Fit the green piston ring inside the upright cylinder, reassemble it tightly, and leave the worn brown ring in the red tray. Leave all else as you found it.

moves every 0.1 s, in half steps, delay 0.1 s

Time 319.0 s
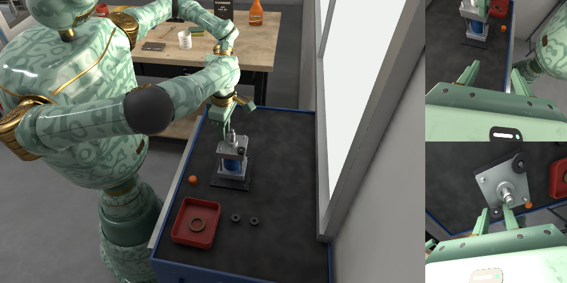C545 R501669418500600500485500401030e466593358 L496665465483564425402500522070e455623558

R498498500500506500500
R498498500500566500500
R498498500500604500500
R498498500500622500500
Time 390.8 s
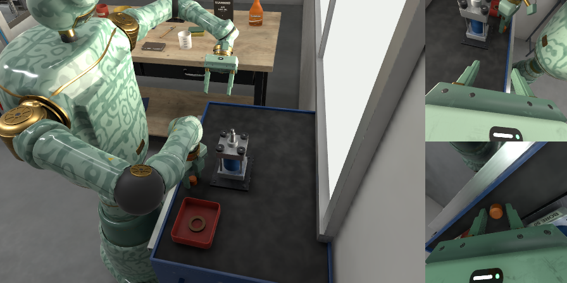C545 R476700398500600499563501577041e461620332 L496665465483564425402500522070e455624558

R498498500502500500473
hold
R500500500
hold
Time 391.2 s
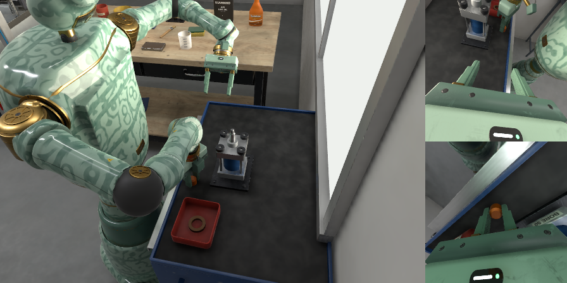C545 R476700397500600500563500577025e460620331 L496665465483564425402500522070e455624558

hold
hold
R500482500
R500460500
R504430502
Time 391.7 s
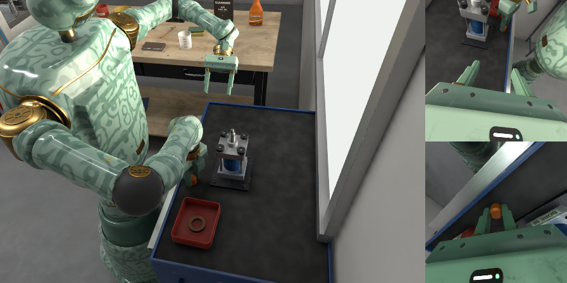C545 R476696397500600500563500577025e460618331 L496665465483564425402500522070e455624558

R512408505
R526392507
R537388512498500500500
R553390517
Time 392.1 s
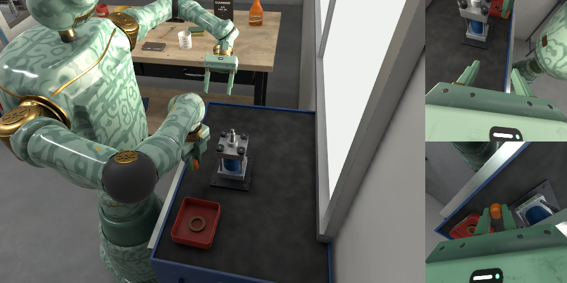C545 R481675399500600500563500577025e459605332 L496665465483564425402500522070e455624558

R565396521
R577406526
R583416528
R581434528
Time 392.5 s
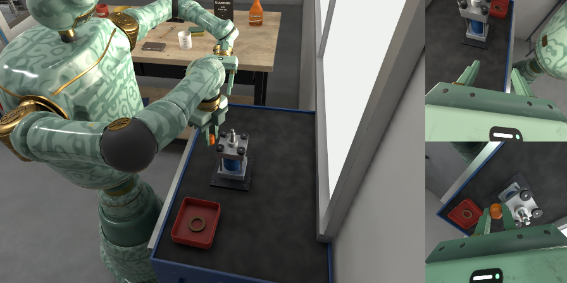C545 R496655404499600500563501577025e461594341 L496665465483564425402500522070e455624558

R573454524
R551484517
R530508508
R512516503
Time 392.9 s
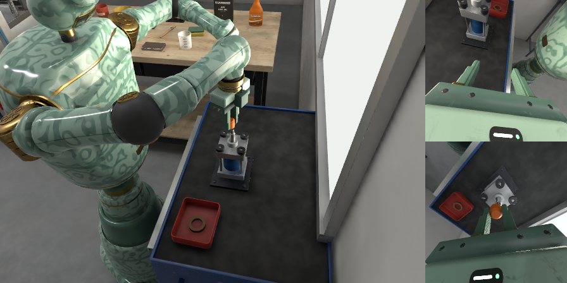C545 R507650408500600500563500577025e464592350 L496665466483564425402500522070e455624558

hold
hold
hold
hold
R500504500
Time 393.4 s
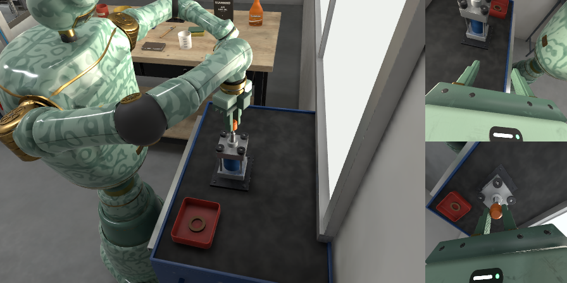C545 R508651408500600500563500577025e464593350 L496665465483564425402500522070e455624558

R498510500
R498516500
R498518500
R500518500
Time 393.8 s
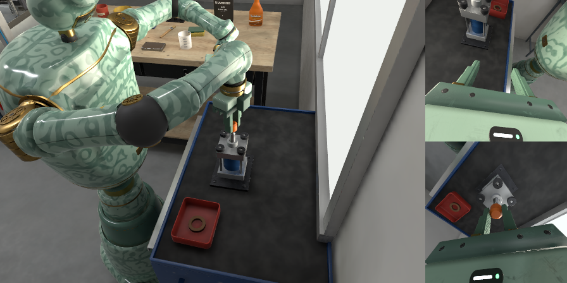C545 R508654408500600500563500577025e465594350 L496665465483564425402500522070e455624558

R500520498
R500524498
R500526498
R500532498
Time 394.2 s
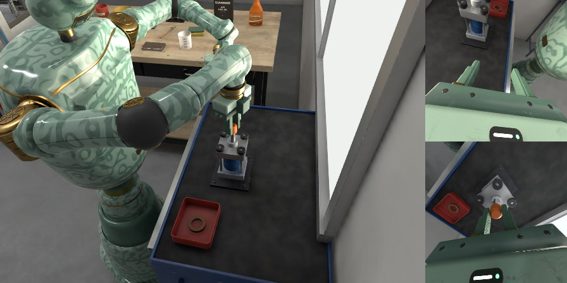C545 R508655408501600500563499577025e465595350 L495665466483564425402500522070e455624558

R500532498 L502500498
hold
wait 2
R500514498
R500506498
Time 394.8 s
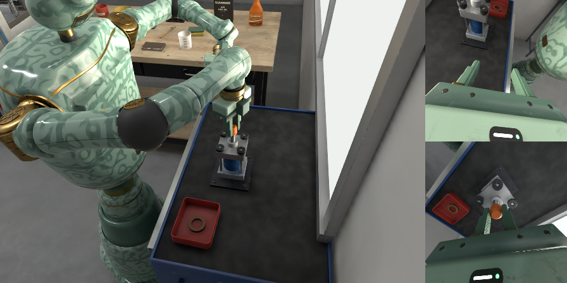C545 R508657408501600500563499577025e465596350 L495665465483564425402500522070e455624558

R500496498
R500490498
R500488498
hold
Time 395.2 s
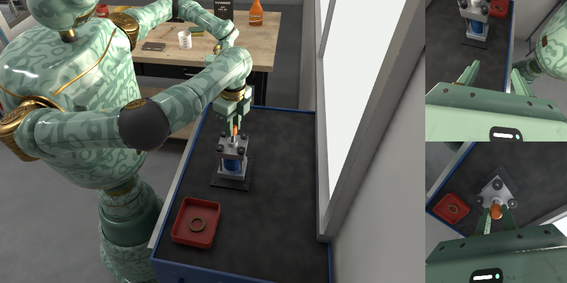C545 R508656408500600500563500578025e465595350 L496665465483564425402500522070e455624558

R498492500
hold
hold
R498500500
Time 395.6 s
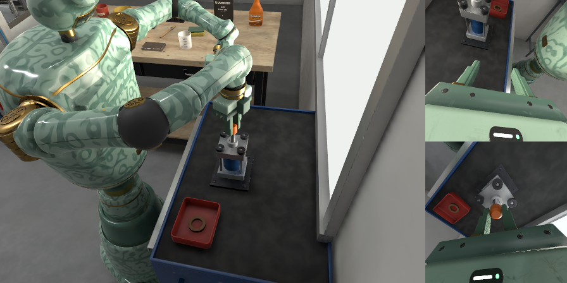C545 R508655408500600500563500577025e465595350 L496665465483564425402500522070e455624558

R498504500
R498504500
hold
hold
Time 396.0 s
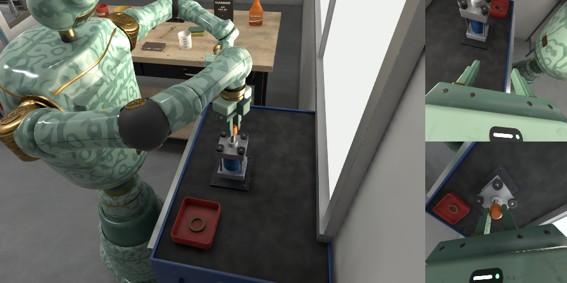C545 R508657408500600500563500577025e465595350 L496665465483564425402500522070e455624558

R500498500500500500525
hold
hold
hold
R498500498
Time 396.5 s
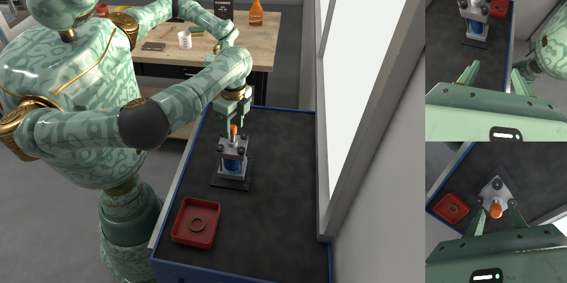C545 R508656408500600500563500577050e465595350 L496665465483564425402500522070e455624558

hold
hold
hold
R500482500
R498466500
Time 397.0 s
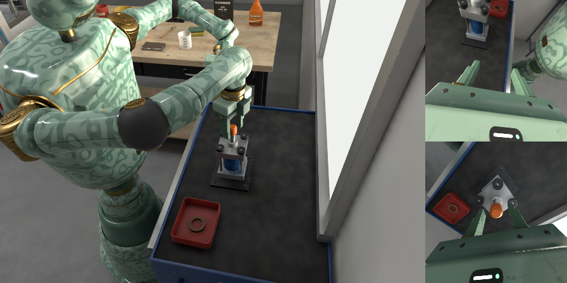C545 R508656408500600500563500577050e465595350 L496665465483564425402500522070e455624558

R490460493
R479462485
R460458466
R441454447500500500510
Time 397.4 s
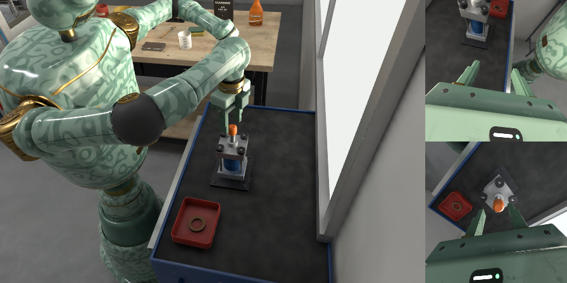C545 R505648406500600500563500577050e462589346 L496665465483564425402500522070e455624558

R423454434
R416454427
R417458432
R427464440
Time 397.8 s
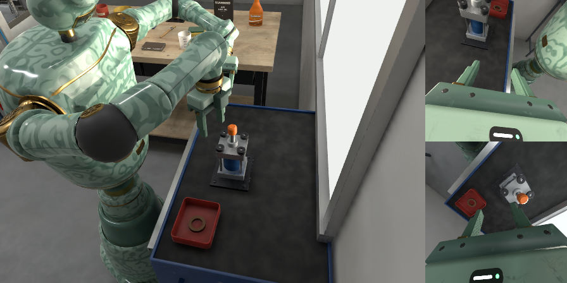C545 R490639393501600500563499577060e450584329 L496665465483564425402500522070e455624558

R444474455
R462482468
R481490483
hold
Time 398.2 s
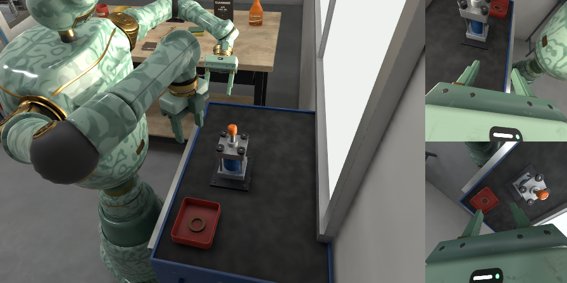C545 R479634384501600500563499577060e442582321 L496665465483564425402500522070e455624558

hold
hold
hold
hold
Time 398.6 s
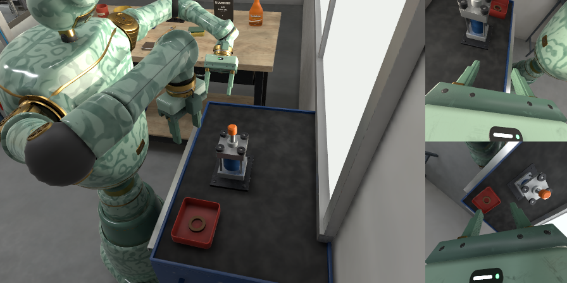C545 R479634384500600500563500577060e442582321 L496665465483564425402500522070e455624558

hold
hold
hold
hold
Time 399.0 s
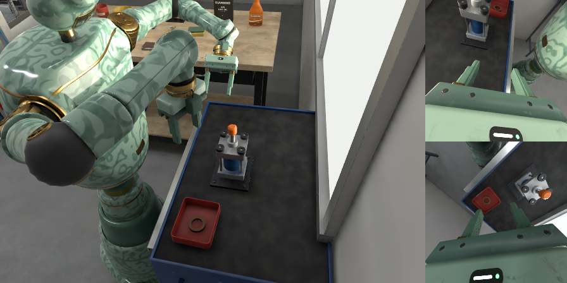C545 R479634384500600500563500577060e443582321 L496665465483564425402500522070e455624558

hold
hold
hold
hold
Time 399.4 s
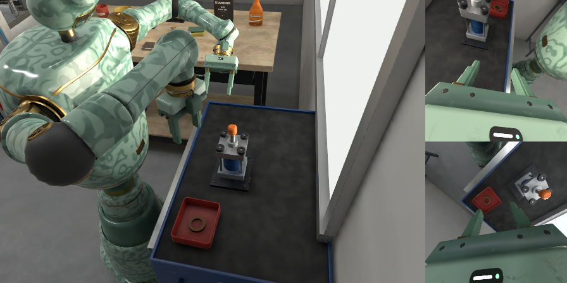C545 R479634384500600500563500577060e443582321 L496665465483564425402500522070e455624558

done
